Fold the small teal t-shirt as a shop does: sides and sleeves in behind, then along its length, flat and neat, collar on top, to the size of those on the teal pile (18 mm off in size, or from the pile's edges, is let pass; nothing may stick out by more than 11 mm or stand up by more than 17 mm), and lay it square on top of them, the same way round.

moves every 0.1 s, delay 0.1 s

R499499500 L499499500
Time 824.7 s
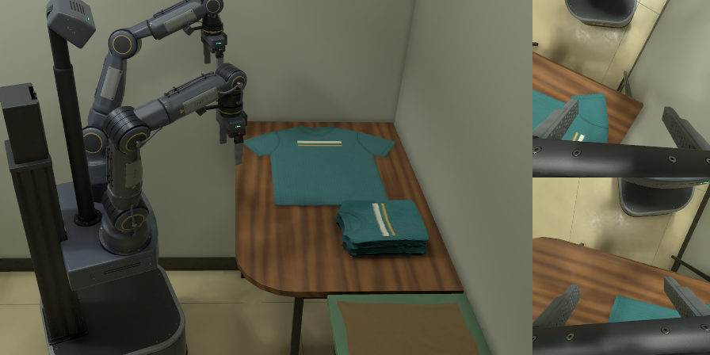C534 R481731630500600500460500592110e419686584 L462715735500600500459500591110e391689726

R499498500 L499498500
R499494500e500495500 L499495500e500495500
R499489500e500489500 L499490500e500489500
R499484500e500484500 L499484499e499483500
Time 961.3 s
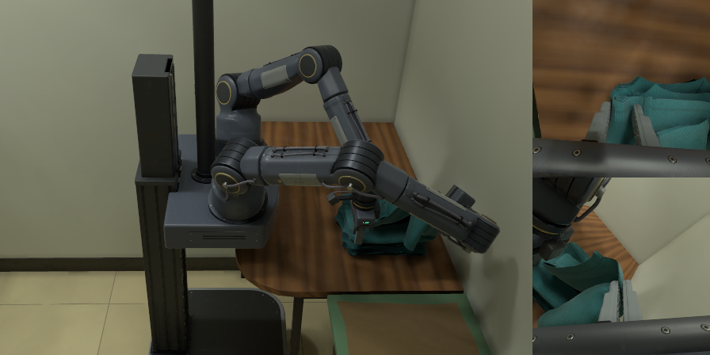C534 R610720571478524595558425533004e553671527 L571767581500599511497489599028e538657625

hold
hold
L499501501500500500496
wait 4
L499502500
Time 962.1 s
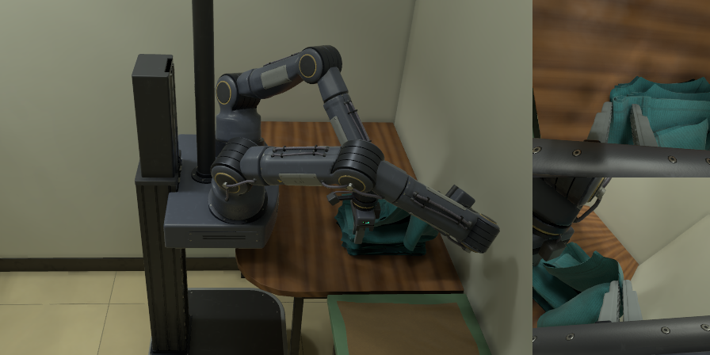C534 R610720571478524595557425533004e553671527 L571767582499599511497489599024e538657625

hold
L499501501
L499501501499500500495
hold
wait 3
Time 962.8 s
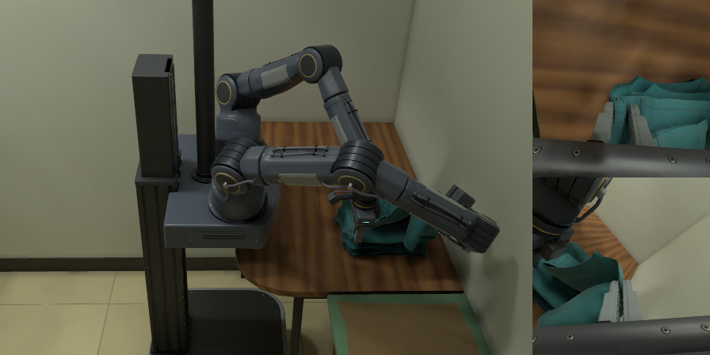C534 R610720571478524595557425533004e553671527 L571767582499599511497489599020e539657625

hold
L499501500500500500496
hold
hold
hold
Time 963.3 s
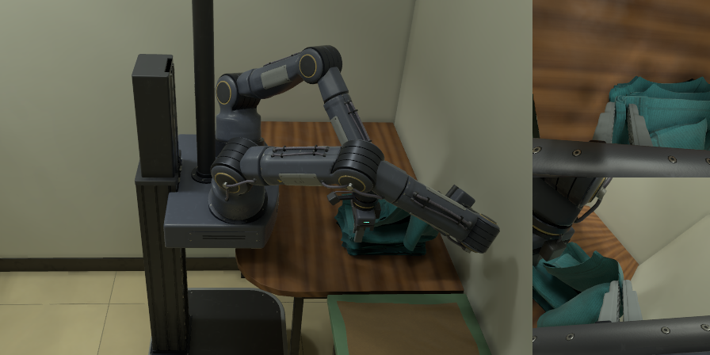C534 R610720571478524595557425533004e553671527 L571767582499599512497488599016e538657625

L499501500499500500495
hold
L498501501
hold
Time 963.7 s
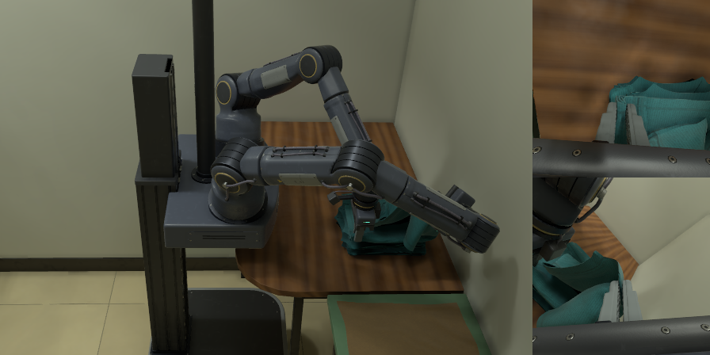C534 R610720571478524595557425533004e553671527 L571767582499599512497488599012e539657625

L499501501499500500494
L499501501499500500494
hold
hold
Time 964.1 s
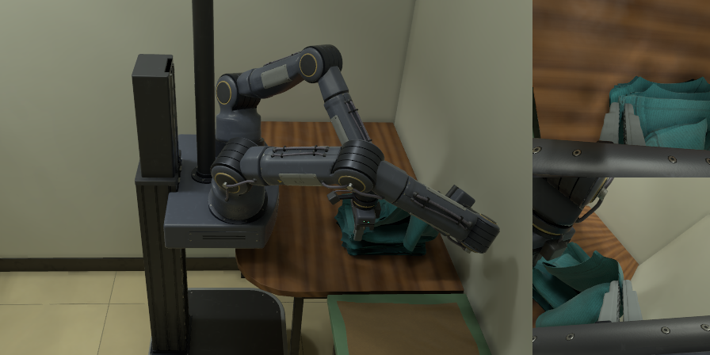C534 R610720571478524595557425533004e553671527 L571766582499599511497489599006e539657625

hold
L499501501500500500490
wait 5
L499502502
hold
L499501502
hold
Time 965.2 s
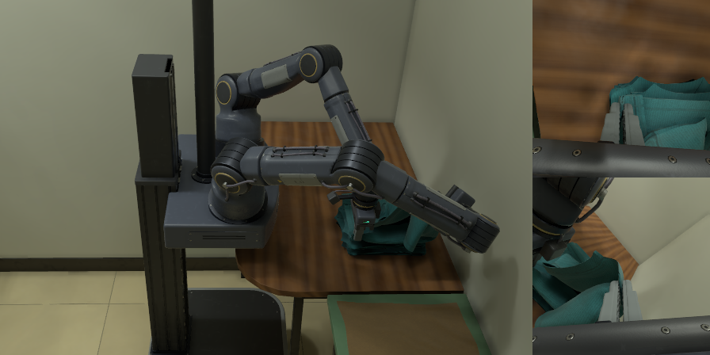C534 R610720571478524595557425533004e553671527 L571766582499599511497489599004e539657625

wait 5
R499498501500501500500 L498500502500501499500
R499497502500502501500 L498499502
R498494502500503502500 L499496502
R498492502500504503500 L499494502
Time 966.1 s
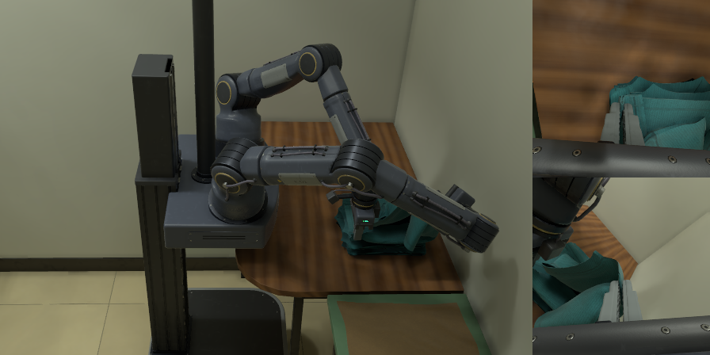C534 R610719571480524595559425531004e553670527 L571766582500599511498489599004e538656626

R498489503501507504500 L499490502
R497487503501509505500 L498487501
R497484504501510506500 L498484501500501500500
R497483504501511507500 L498482503500502500500
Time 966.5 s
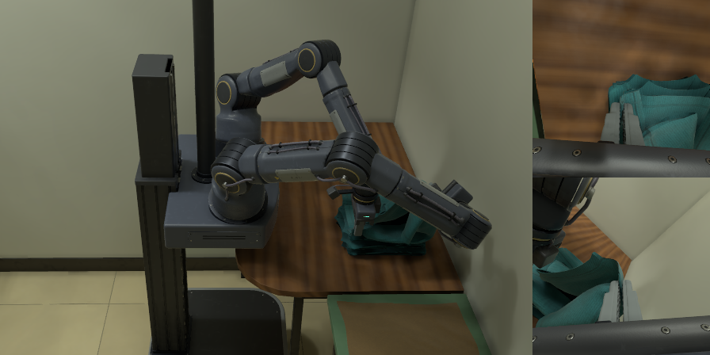C534 R609715572488522597566429524004e549665526 L571762582500599511498489599004e537654627

R498482504502512508500 L498481504500502500500
R497481504502513508500 L498479504500503500500
R497481504501514508500 L498479504500503500500
R497481504501514509500 L499479505500503500500
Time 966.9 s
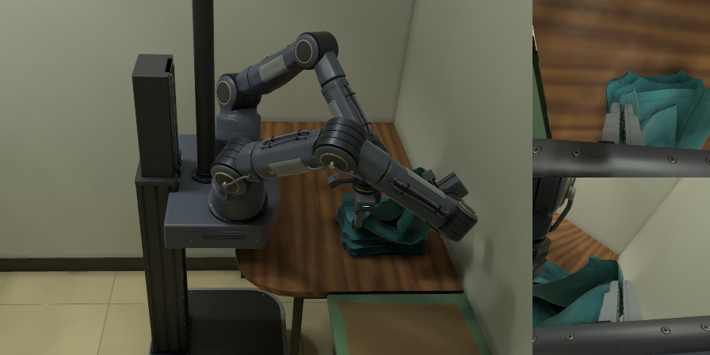C534 R609708574503518598577437510004e542657525 L570754584500599511502489599004e536650630

R497482504502513509500 L499480506500503500500
R498483505502513509500 L499480507500504501500
R498483505501512508500 L498479507500504501500
R497483504501512508500 L498479507500504500500
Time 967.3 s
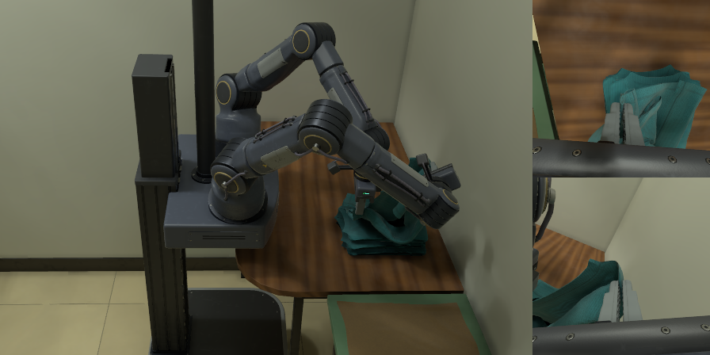C534 R608701575520517596585447492004e533647526 L570746586500599511507489599004e534645634

R497484504501513508500 L498479507500504500500
R497485504502513508500 L498479507500504500500
R498484505502512508500 L499479508500505500500
R498485504502512508500 L499479509500506500500
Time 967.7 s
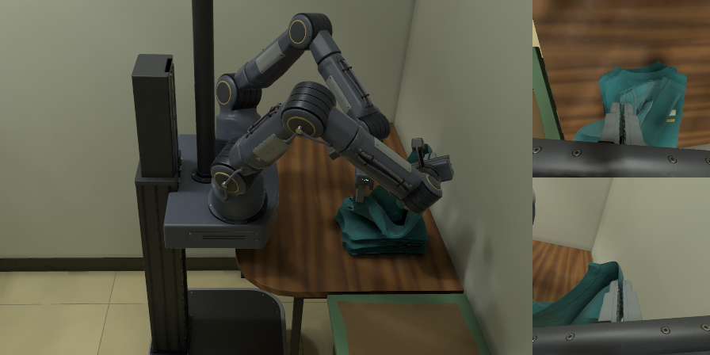C534 R608695576535518592587457475004e524639529 L570737588500599511512489599004e532641638

R498485504502512508500 L499478512501507500500
R498485504502512507500 L498477514502507500500
R498485505501512507500 L498477515502508500500
R498485505502512507500 L498477515502509499500
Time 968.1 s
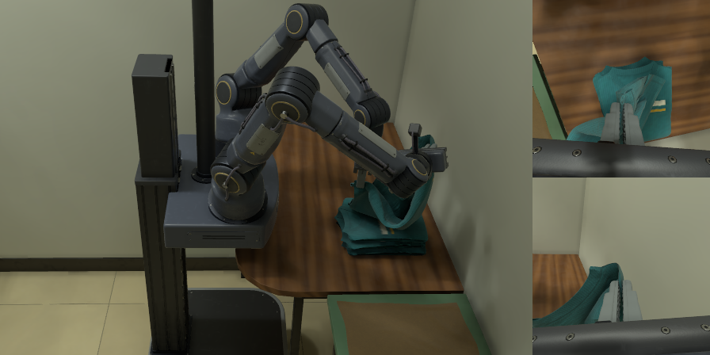C534 R608689578548520585586468459004e516633532 L570728593501599512522488597004e529636644

R498486505502512506500 L498478516502509499500
R498486504502512506500 L498477517502510499500
R498486504503512506490 L497477519503510499500
R498486504503512506500 L497477520503510499500
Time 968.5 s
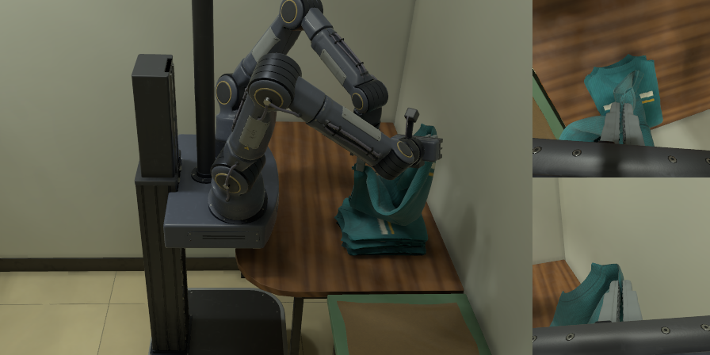C534 R607683579560522577580478444004e507628536 L570719600505599515535485593004e526632650

R498487503503511506500 L497478520503510499500
R498488503503511505500 L498478520503510499500
R498489503504511505500 L498479520503510499500
R497489503504511505500 L498480520504510499500
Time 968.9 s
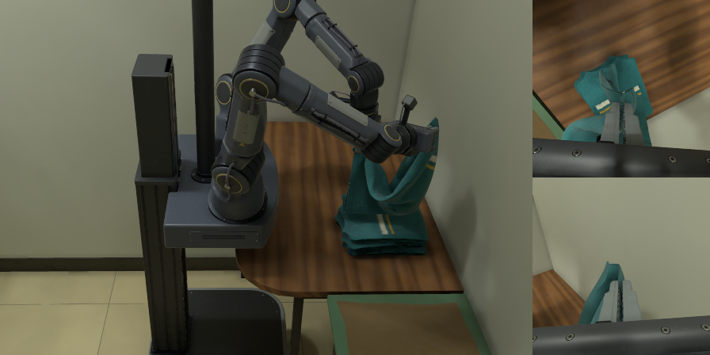C534 R607678580570524567571487431004e499625539 L570710608509598518547480586004e522628657

R497489504505511506500 L497480520504510499500
R498490503505511506500 L498480520503509499500
R498491503505511505500 L498481520503509499500
R497492502505510505500 L498482520503509499500
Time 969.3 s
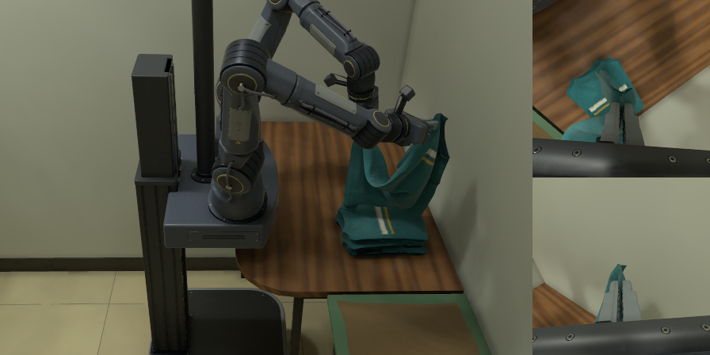C534 R607674581578526557560498420004e492623542 L569702616513597521558476578004e518625664

R496492502506510505500 L498482520504508499500
R496492502506510505500 L499482521504508499500
R496492502506510505500 L499482522504508499500
R495492502506510505500 L499482522504509499500
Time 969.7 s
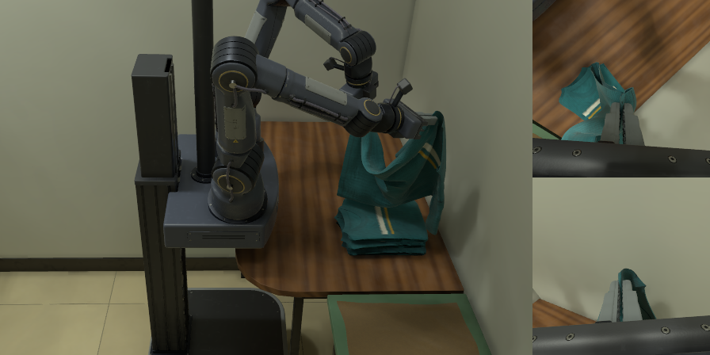C534 R606672582584527548547509412004e487623543 L569695624517596524567471569004e513623670

R495492502506510505500 L499482522504509499500
R495492502507510505500 L500482523504508498500
R494493502507510505500 L501484523504508498500
R494494501507510505500 L500484524504508499500
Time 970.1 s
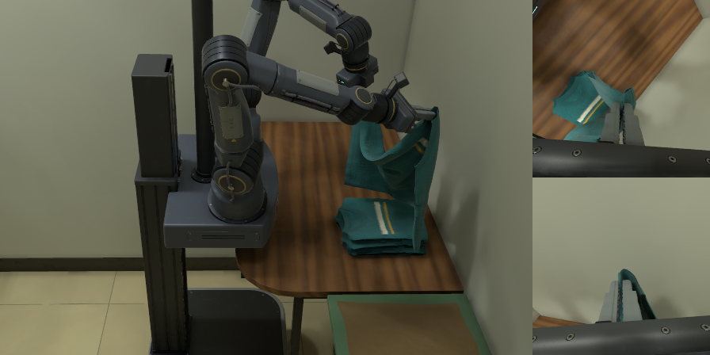C534 R604669582588529538534521408004e482623544 L570687633522594526574466559004e509621677

R494493501507510505500 L500484524505508499500
R494494501508510505500 L501484523505507498500
R493494501508509505500 L502485522504507498500
R493495500508510505500 L501486522504507498500
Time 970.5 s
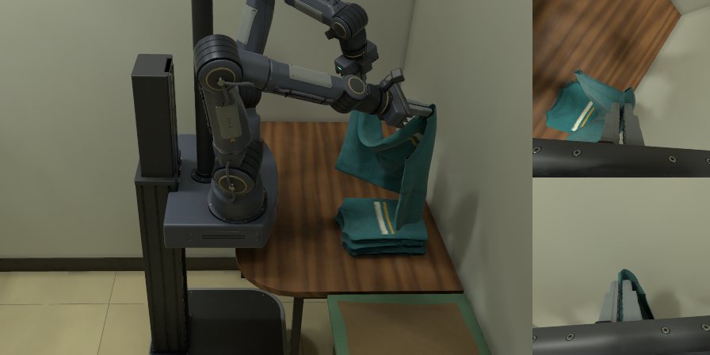C534 R602667583590531529518533407004e478623544 L571681642527592529579461548004e504621683

R494495501508510505500 L501487522504507498500
R494496501509510505500 L501489521504506498500
R493496500509509505500 L501490520504506498500
R493497500509509506500 L501490519504505498500
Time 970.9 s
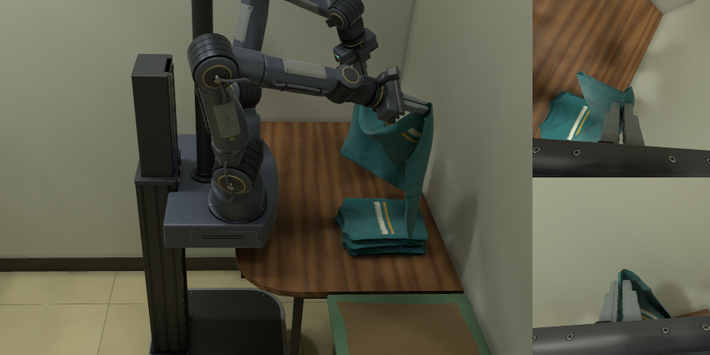C534 R600665583592535520503545411004e476623546 L573676651533589531582457538004e499621688

R494498500509509506500 L501491518503505498500
R494498500510509506500 L501492518503505498500
R493498500510509506500 L501492517503505497500
R493498500510509506500 L502492517503505497500
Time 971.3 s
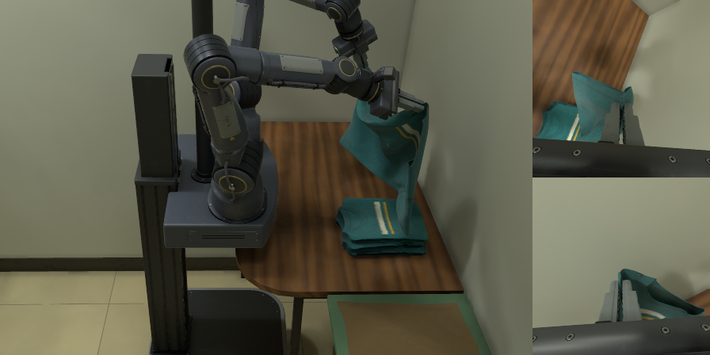C534 R598664583591540514488557418004e474623545 L574673659538587533583453530004e495621692

R493498499510510506500 L502492517503505498500
R493498499510510507500 L502492517503505498500
R493498500510510507500 L502492517503504497500
R493499500510509507500 L502493517504504497500
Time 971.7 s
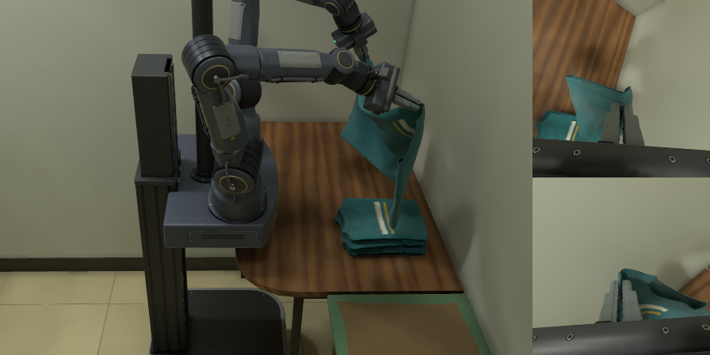C534 R595664583588546508472566430004e474623545 L575670666543584533583449522004e491621696

R493499499511509507500 L502493516504504498500
R493499499511510507500 L502493515503504498500
R493498499510510507500 L502493515503504497500
R492498500510510508500 L502494516503504497500
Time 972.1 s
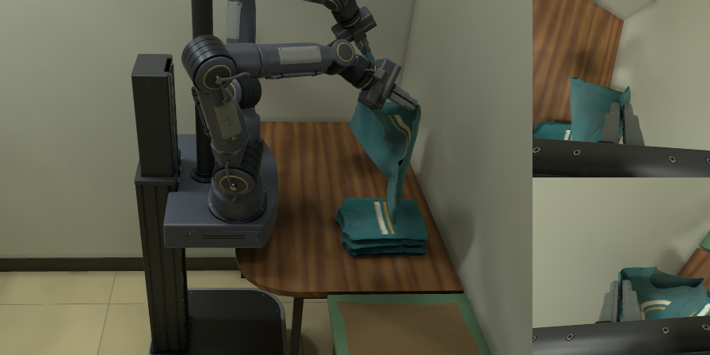C534 R593664583585553504457572446004e474623545 L577667672548581534582445515004e487622699

R492499500511510508500 L503495515503503497500
R492499499511510508500 L503495514503503497500
R492499499511510509500 L503495514503503497500
R492499499510510509500 L503495514503503497500
